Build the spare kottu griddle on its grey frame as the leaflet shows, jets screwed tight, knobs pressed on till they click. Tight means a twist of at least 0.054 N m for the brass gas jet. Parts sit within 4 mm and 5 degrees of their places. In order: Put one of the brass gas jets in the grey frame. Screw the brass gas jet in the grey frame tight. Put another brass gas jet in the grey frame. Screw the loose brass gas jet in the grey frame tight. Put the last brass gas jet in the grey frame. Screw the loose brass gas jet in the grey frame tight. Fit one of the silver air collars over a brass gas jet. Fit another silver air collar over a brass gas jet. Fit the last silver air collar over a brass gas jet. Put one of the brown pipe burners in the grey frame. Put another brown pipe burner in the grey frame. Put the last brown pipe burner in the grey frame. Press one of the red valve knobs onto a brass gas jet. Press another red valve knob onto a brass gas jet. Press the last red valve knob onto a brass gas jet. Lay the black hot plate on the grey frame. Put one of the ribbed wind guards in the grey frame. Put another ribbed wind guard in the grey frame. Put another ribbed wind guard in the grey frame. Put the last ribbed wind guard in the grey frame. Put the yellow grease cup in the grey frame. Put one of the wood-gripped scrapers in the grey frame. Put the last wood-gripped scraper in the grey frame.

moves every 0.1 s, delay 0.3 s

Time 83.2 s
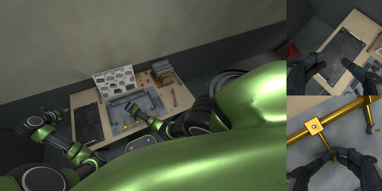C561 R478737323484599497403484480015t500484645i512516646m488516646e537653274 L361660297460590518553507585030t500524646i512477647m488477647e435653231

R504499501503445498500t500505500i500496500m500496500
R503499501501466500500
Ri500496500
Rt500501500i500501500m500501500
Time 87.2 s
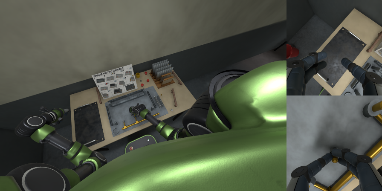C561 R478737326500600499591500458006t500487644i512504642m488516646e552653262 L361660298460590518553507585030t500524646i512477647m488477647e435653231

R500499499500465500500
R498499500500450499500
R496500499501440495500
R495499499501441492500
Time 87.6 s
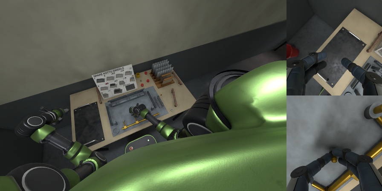C561 R478737326501600500597499474007t500486644i512505642m488515647e551653262 L361660298460590518553506585030t500524646i512477647m488477647e435653231

R497499499501459493500
hold
hold
R501499499
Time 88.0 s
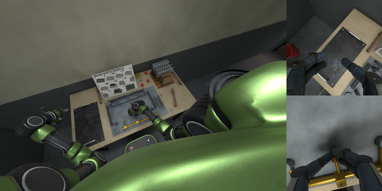C561 R477737326507600503593492537006t500486644i512505642m488515647e545653269 L361660297460590518553507585030t500524646i512477647m488477647e436653231

hold
hold
Rt500497501i500508504m500497500
Rt500502499i500505503m500495498
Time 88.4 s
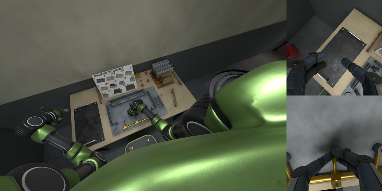C561 R477737326508600504591491541006t500487644i512505642m488515647e544653270 L361660297460590518553506585030t500524646i512477647m488477647e435653231

Rt500513494i500496499m500488495
Rt500524488i500484493m500481491
Rt500525486i500482491m500479490
Rt500518491i500491496m500483492
Rt500520489i500494497m500479490
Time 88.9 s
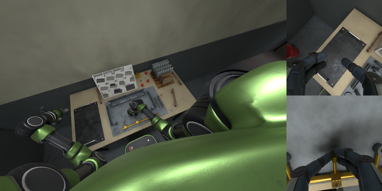C561 R477737326508600503591491541003t500489643i512506644m488512646e544653270 L361660297460590518553506585030t500524646i512477647m488477647e436653231

R502499500500501501500t500522487i500492496m500476488
R503499501499508503500t500524486i500491495m500475488
R503499501498516505500i500491495m500475487
R504498501498521506500
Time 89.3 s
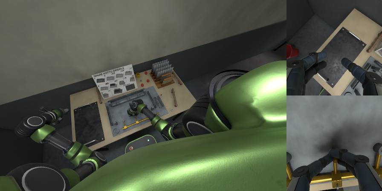C561 R477737326508600503591491541000t500491642i512498640m488512646e544653270 L361660297460590518553506585030t500524646i512477647m488477647e436653231

R504498501499523506500
R504498500500524505500
R503499500500523503500
R503499500500517502500
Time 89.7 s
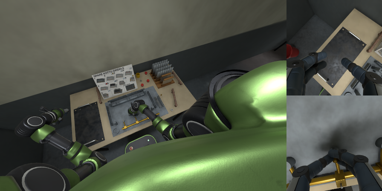C561 R477737326502600500597498522000t500491643i512497640m488512646e547653268 L361660297460590518553506585030t500524646i512477647m488477647e436653231

Rm500474487
hold
hold
Rt500519490i500494497m500480491
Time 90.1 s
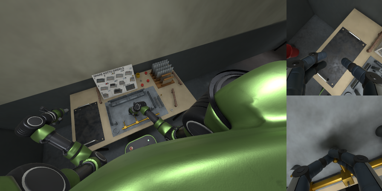C561 R477737326500600500600500501000t500491643i512497640m488512646e549653265 L361660297460590518553506585030t500524646i512477647m488477647e436653231

Rt500507497i500498499m500493498
Rt500499500i500501500m500501500
Rt500498500i500502500m500502500
Rt500497500i500503500m500503500
Rt500497500i500504500m500504500
Rm500503500
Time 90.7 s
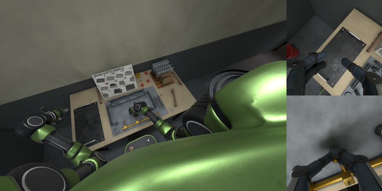C561 R477737326500600500600500501000t500488643i512498640m488513646e549653265 L361660298460590518553506585030t500524646i512477647m488477647e436653231

hold
Rt500499500i500509503
R500499499t500497501i500512504m500501500
R500497499t500496502i500513505
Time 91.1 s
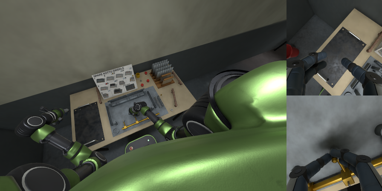C561 R478737326499600500600501500006t500485643i512501640m488517646e549653265 L361660298460590518553507585030t500524646i512477647m488477647e435653231

R501487500i500510504
R504475502500501500500t500497501i500507502m500502500
R514469510500505500500i500504501
R526470520500509500500
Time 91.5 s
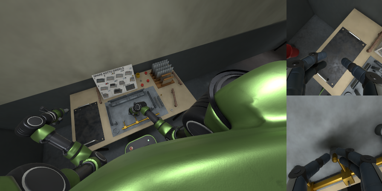C561 R477736326499600500600501500017t500482645i512514645m488518646e549653264 L361660298460590518553506585030t500524646i512477647m488477647e435653231

R542478534500514499500
R554486544500517499500i500501500
R562493550500520499500
R564497553500522500500
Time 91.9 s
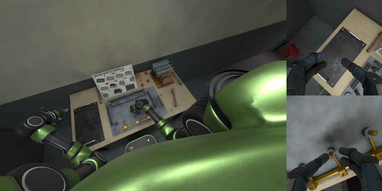C561 R484726332499600500600501492021t500480645i512518646m488519646e551653261 L361660298460590518553506585030t500524646i512477647m488477647e436653231

R565500554500523499500
R565502553501524499500
R565504553501524499500
R565505553501524499500
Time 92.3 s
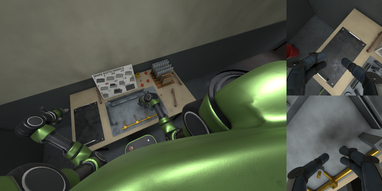C561 R505725350499600499595501468021t500480645i512519646m488519646e548653263 L361660298460590518553506585030t500524646i512477647m488477647e435653231

R565506553500524499500
R564507553500523499500
R564509553501522499500
R562511551501520499500
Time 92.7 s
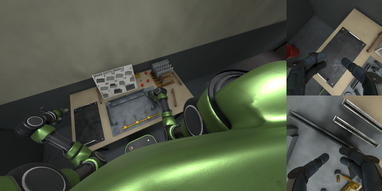C561 R527726368499600499582501443021t500480645i512519646m488519646e546653274 L361660298460590518553506585030t500524646i512477647m488477647e435653231

R552514542501516499500
R539514532500512499500
R522511518
R510505508
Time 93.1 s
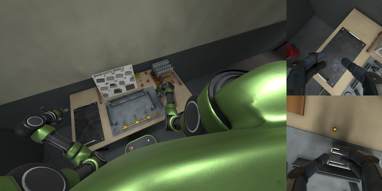C561 R548730385499600500566500425021t500480645i512519646m488519646e549651289 L361660297460590518553506585030t500524646i512477647m488477647e435653230

R502501501501501499500
R500499499
hold
R500501499
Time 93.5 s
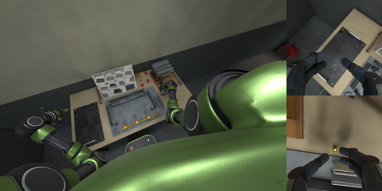C561 R553733390500600499561500421021t500480645i512519646m488519646e551649295 L361660297460590518553507585030t500524646i512477647m488477647e435653230

R499511499
R498521499t500504500i500497500m500497500
R498529499i500496500m500496500
R499529499t500504500
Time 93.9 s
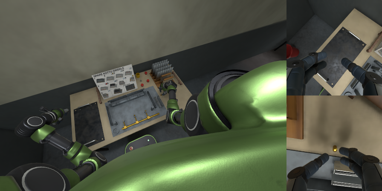C561 R553734390500600500561500421021t500480645i512519646m488519646e551649295 L361660297460590518553507585030t500524646i512477647m488477647e435653230

R500521498t500504500i500496500m500496500
Rt500504500i500496500m500496500
Rt500504500i500496500m500496500
Rt500503500i500496500m500496500
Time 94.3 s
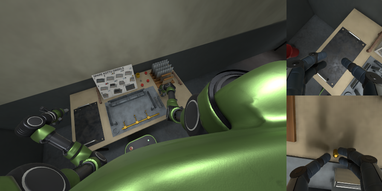C561 R552743390500600500561500421013t500485645i512515646m488515646e552647300 L361660297460590518553507585030t500524646i512477647m488477647e435653230

R500499499t500501500i500499500m500499500
Rt500506497i500496498m500496498
Rt500510495i500493497m500494497
Rt500506498i500496499m500497499
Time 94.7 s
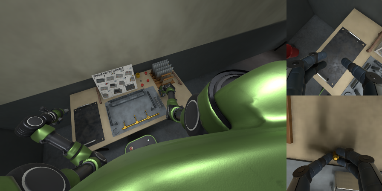C561 R553744390500600500561500421006t500488645i512511647m488511646e552647300 L361660297460590518553507585030t500524646i512477647m488477647e435653230

Rt500503499i500496499
R500497499t500505498i500494498m500497499
R498486498500496500500t500507497i500493497m500495498
R495473495500491500500
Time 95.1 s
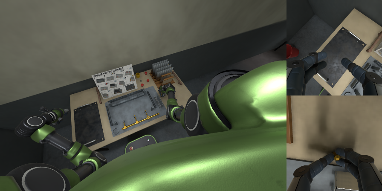C561 R553744390500600500561500421002t500491644i512511646m488510645e552647300 L361660297460590518553507585030t500524646i512477647m488477647e435653230

R483460486500482500500i500493497
R469454475500473500500t500507497m500495498
R455457465500465500500t500509497i500491497m500494498
R447462459500459500500t500510495i500490496m500493497
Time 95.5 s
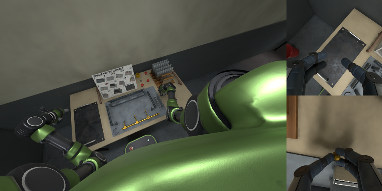C561 R551737388500600500568500427001t500492644i512511646m488509645e551649296 L361660297460590518553507585030t500524646i512477647m488477647e435653230

R442471455500456500500t500510495m500492497
R440476454499453500500t500510495i500489495
R439482453499451500500
R439485453499450501500
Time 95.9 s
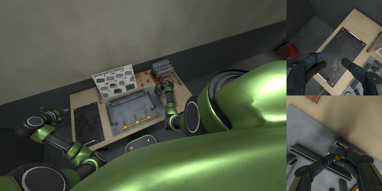C561 R534724376501600501593500463000t500494643i512511646m488508645e547652284 L361660297460590518553507585030t500524646i512477647m488477647e435653231

R439489453499450501500
R440492453498450501500t500490505i500504503m500507504
R440495454498450500500
R449497461499458501500m500506503
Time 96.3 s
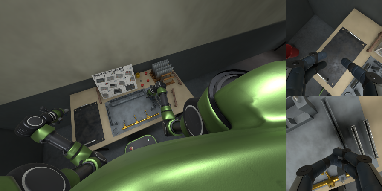C561 R514718360501600501598499519000t500499641i512505644m488503643e545653278 L361660297460590518553507585030t500524646i512477647m488477647e435653230

R468499475499473501500
hold
R497500497
hold
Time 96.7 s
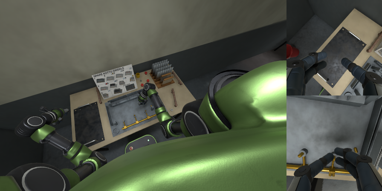C561 R496717347501600501577499564002t500490645i512509647m488509646e542653278 L361660297460590518553507585030t500524646i512477647m488477647e436653231

R501499499500500500500
hold
hold
hold
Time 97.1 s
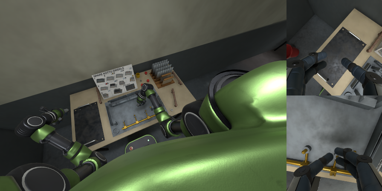C561 R495717346500600500575500566003t500489645i512509647m488510647e542653279 L361660297460590518553507585030t500524646i512477647m488477647e435653230

hold
R501500500
hold
B504496500
